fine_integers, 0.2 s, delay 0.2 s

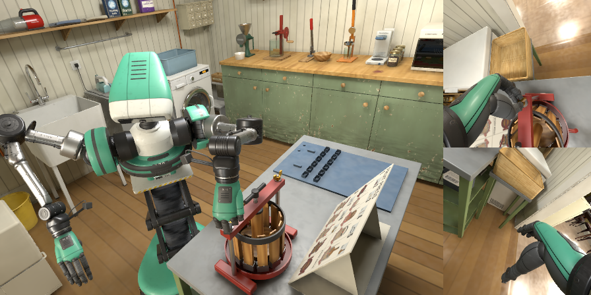R 367 -346 33, 0 -1 -100, 97 26 0, 96, tips 15 -12 123, 21 105 125, 4 106 125, -12 107 122, -28 104 102. L 619 112 269, -27 19 -94, -81 48 33, 1, tips 15 -38 123, 23 -53 123, 5 -56 124, -10 -43 56, -22 -42 51. Base. Camera 1122 -40 808, -82 26 -50, 36 93 -10
36682,-34551,3301,19048,24903,-35,9600,1515,-1230,12298,2132,10452,12464,415,10604,12528,-1245,10706,12152,-2814,10441,10219,61936,11197,26918,14612,-25757,-4516,109,1492,-3827,12320,2258,-5266,12346,543,-5606,12396,-968,-4292,5589,-2184,-4154,5118,0,0,0

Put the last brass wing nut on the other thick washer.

36684,-34563,3293,19048,24902,-37,9600,1492,-1200,12307,2135,10532,12457,368,10558,12545,-1256,10666,12164,-2816,10434,10224,61943,11185,26919,14613,-25758,-4519,2316,1507,-2643,12411,2383,-6762,12534,653,-6840,12510,-997,-4157,6158,-2138,-3903,5594,6,-13,-2
